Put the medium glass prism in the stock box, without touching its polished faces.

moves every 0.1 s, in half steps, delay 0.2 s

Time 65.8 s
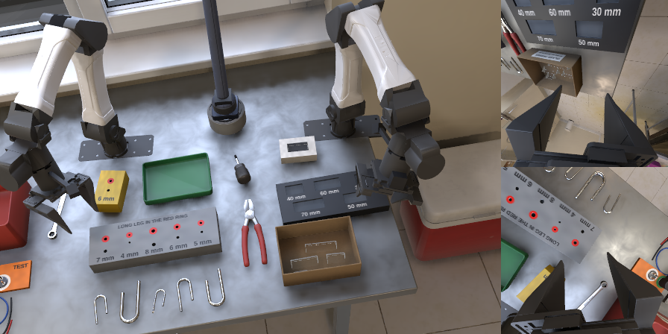C554 R378779418520590462444478420075 L540778422475590465597522489075

hold
L493502505499496497500
L481506515498490495500
L461508534499484490500
L438512555498480487500
L421510575497476485500
L414512588495472484500
L415518602499470481500
L418526617502466480500
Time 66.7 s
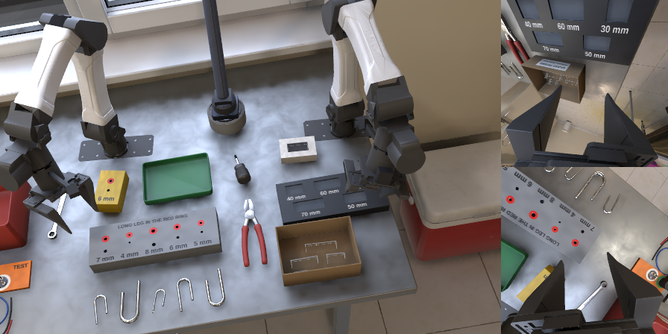C554 R378779418520590462444478420075 L533779428479591465598519492075

L426532624502464479500
L437534625501462478500
L445534627499460477500
L455536630496460478500
L462536625494462478500
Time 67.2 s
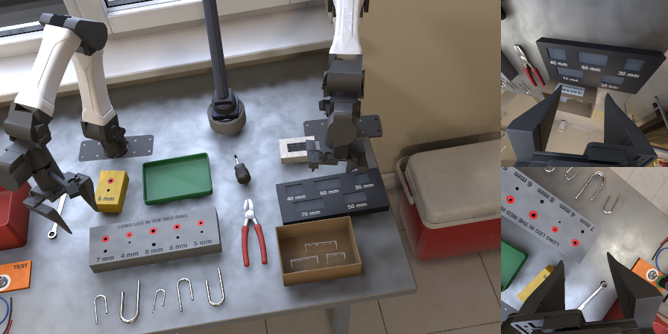C554 R378779418520590462444478420075 L515782446489592462599511498075

L472538619494466478500
L483534607493470480500
L493530589492476482500
L499524570492482485500
L505520550494486486500
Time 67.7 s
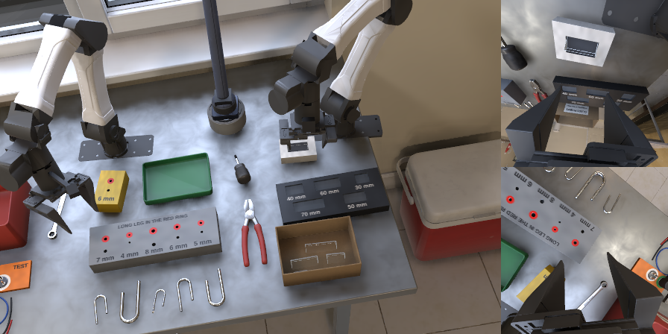C554 R378779418520590462444478420075 L503787468498592461600503502075

L507518533495488488500
L507516520496492491500
hold
L511510506497494494500
L511508501
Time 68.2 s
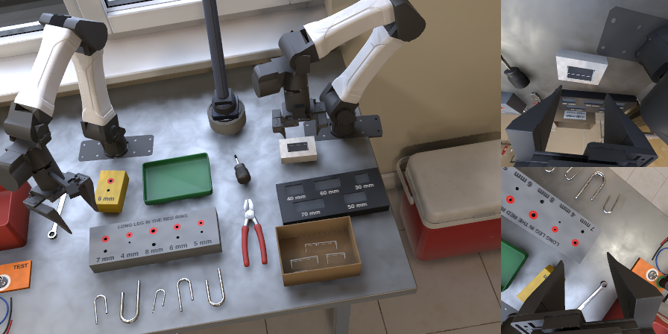C554 R378779418520590462444478420075 L500789478503591459600498504075

hold
hold
L500512496494498499500
L485518490488498505500
L478530490485500508500
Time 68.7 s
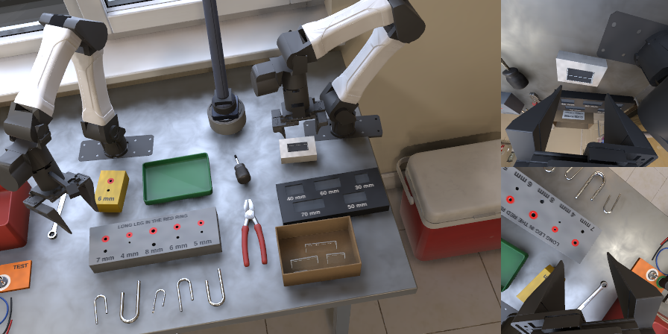C554 R378779418520590462444478420075 L500789478504591458600498506075

L475542491
L480548491487500507500
L486548492
L493544492
L497534494495498502500
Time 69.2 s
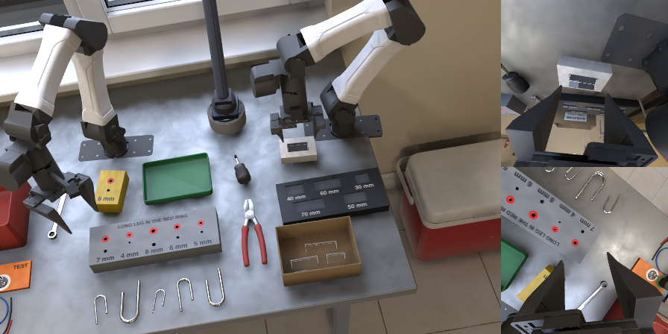C554 R378779418520590462444478420075 L498794478503589454600499504075

L498526495
L499518497497500501470
L501514498
hold
L505502498
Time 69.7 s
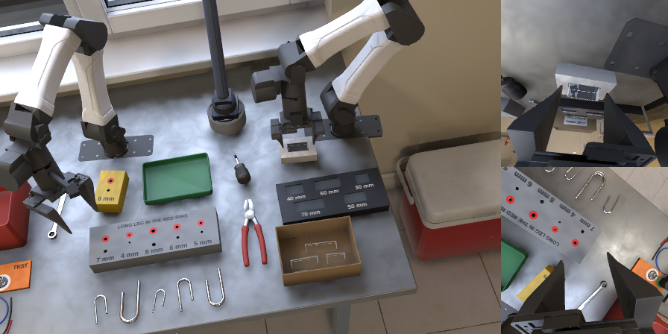C554 R378779418520590462444478420075 L498798478502588453600501505062

L501492498
L504480497
L506470497497502496494
L506456497499504497500
L503440495
L499434490502504501500
L496436486501502503500
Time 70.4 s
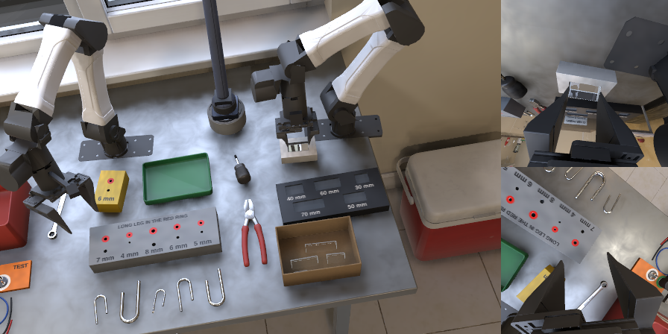C554 R378779418520590462444478420075 L498797478502588453600500505049

L498450487503502504500
L499466493
hold
hold
L498486499
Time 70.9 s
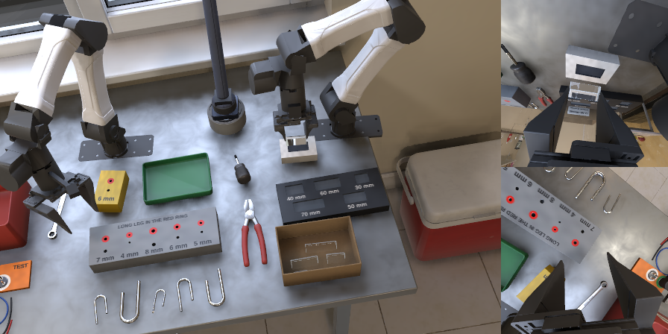C554 R378779418520590462444478420075 L497789475501588452600502505049

L486482479500510504500
L479476450496516507500
L479472412493520508500
L479468375490520510500
L485464347488518509500
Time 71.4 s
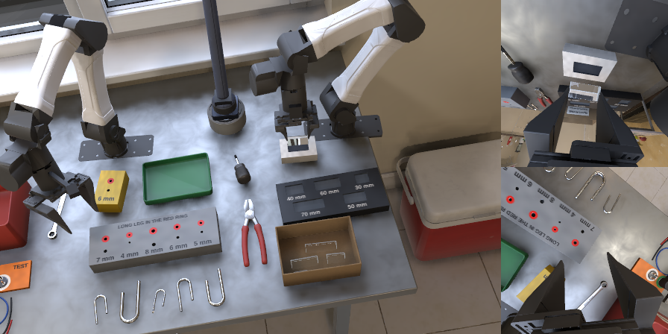C554 R378779418520590462444478420075 L498788474502588453600500504049

L491464327486516509500
L497466316486514506500
L500468307484512505500
L503472304484512505500
L507478302484510505500
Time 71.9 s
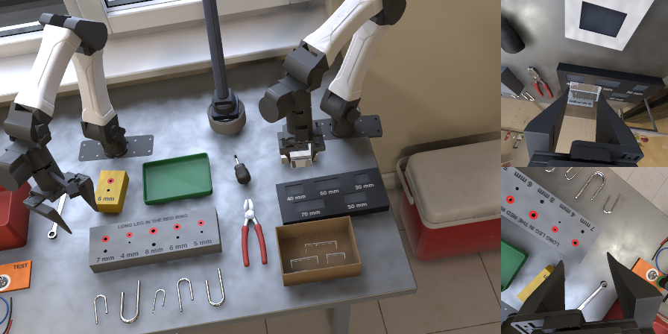C554 R378779418520590462444478420075 L501786453502588452600501507049

L512484304485508503500
L517490309485506503500
L519498317487504502500
L519502331
L517504350490502501500
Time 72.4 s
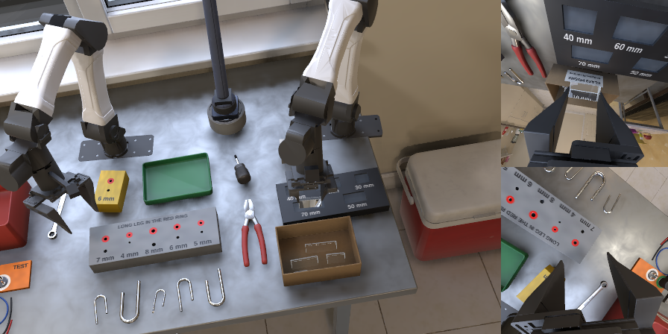C554 R378779418520590462444478420075 L505785424504586449600501508049

L515502372
L510500397492502502500
L507498420
L505496441
L502494458495502502500
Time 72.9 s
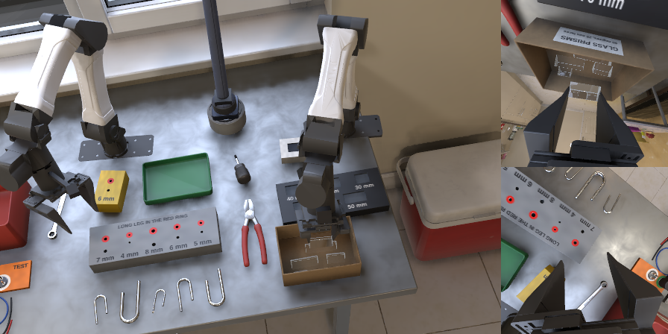C554 R378779418520590462444478420075 L509787401505585447600501510049

L499494468
hold
hold
hold
L512510486498500495500
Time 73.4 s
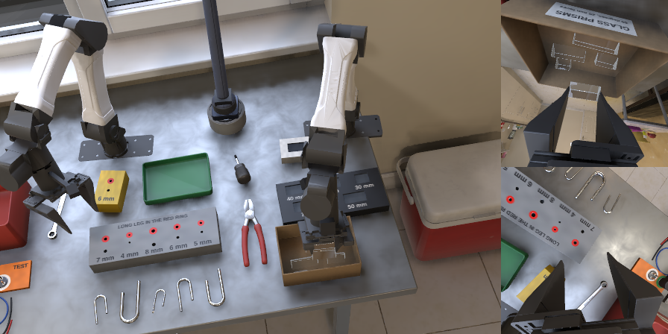C554 R378779418520590462444478420075 L510787396504584447600501510049

L525526488499498490500
L527542487499498488500
L530556487499496488500
L524570490
L518576492504498493500
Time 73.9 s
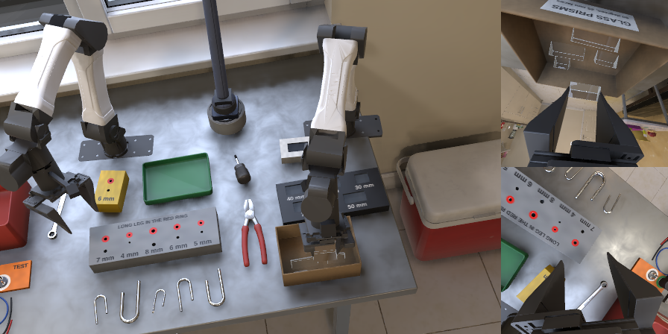C554 R378779418520590462444478420075 L511788395506584446600500510049

L512572491
L508562489
L508554489499500497500
L507548490
L507544492
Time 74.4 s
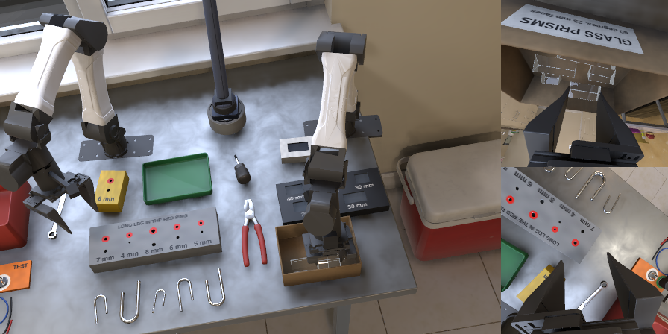C554 R378779418520590462444478420075 L513798395508585448599497511049

L507540495501500498500
L506534497
L507530499
L507524499
hold
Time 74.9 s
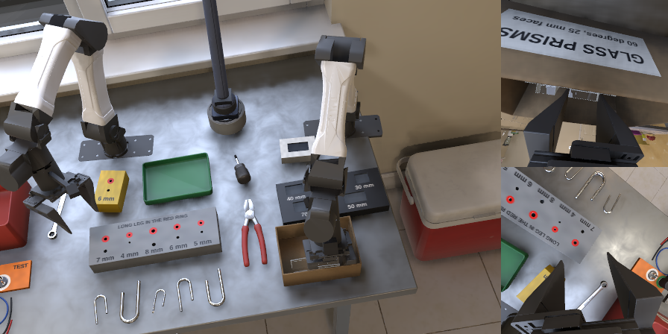C554 R378779418520590462444478420075 L513803394508585448599497511049

hold
L507522499503500499512
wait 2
L507520504504502497500
L504500505
L502470508501500498500
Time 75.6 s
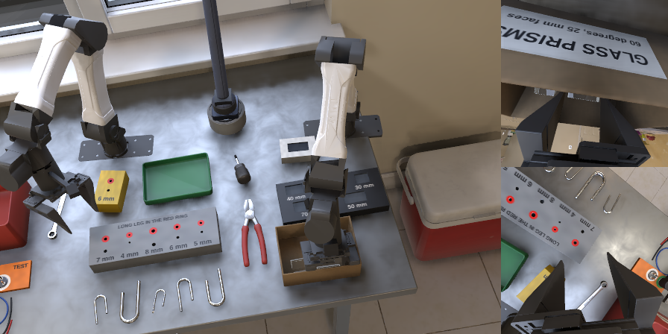C554 R378779418520590462444478420075 L513804394508585448599497511061

L501444514503500499500
L499420522505500498500
L497390526
L497360523502500501500
L501350532504498502514
L505358550507498504500
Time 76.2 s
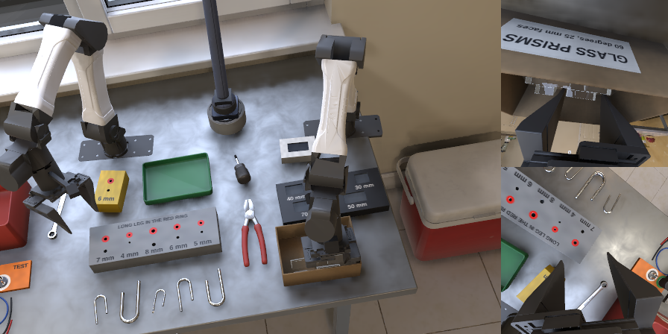C554 R378779418520590462444478420075 L513800396509587451599496510061

L509378559511498506500
L510404562511498506500
L508432552
L504456539
L503472524504498505500
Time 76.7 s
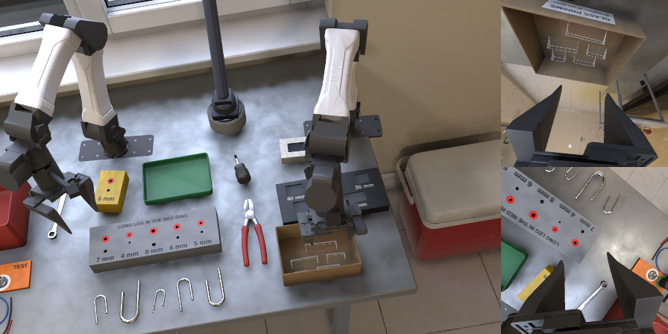C554 R378779418520590462444478420075 L514778399508586450599497511075

hold
hold
hold
hold
hold
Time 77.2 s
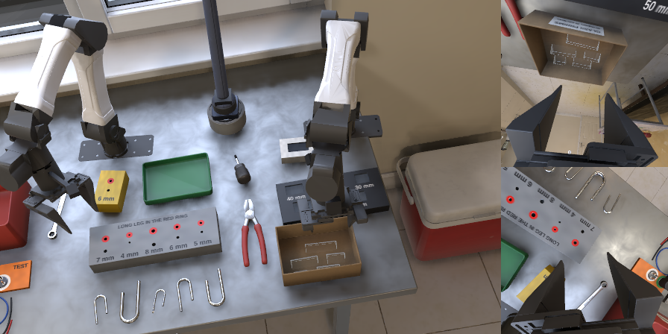C554 R378779418520590462444478420075 L514775404507589454599497511075

hold
hold
hold
hold
hold
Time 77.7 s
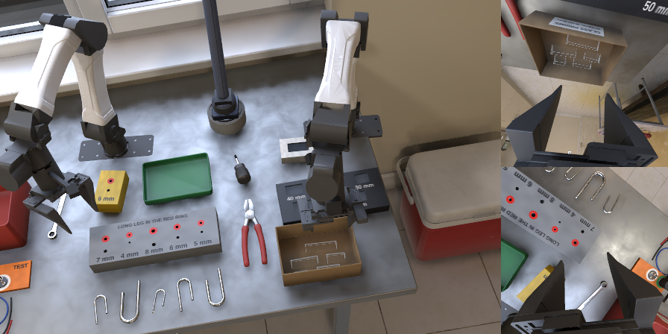C554 R378779418520590462444478420075 L514775404507589454599497511075

hold
hold
hold
hold
hold
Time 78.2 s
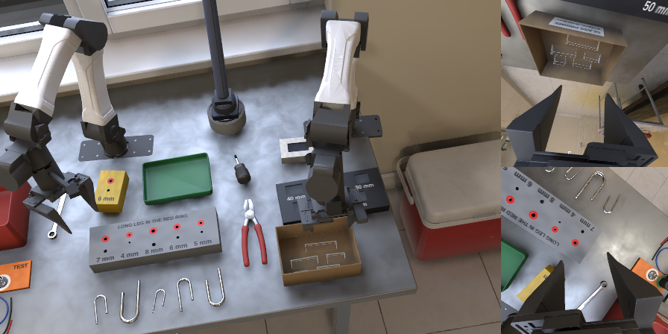C554 R378779418520590462444478420075 L514775404507589454599497511075

done
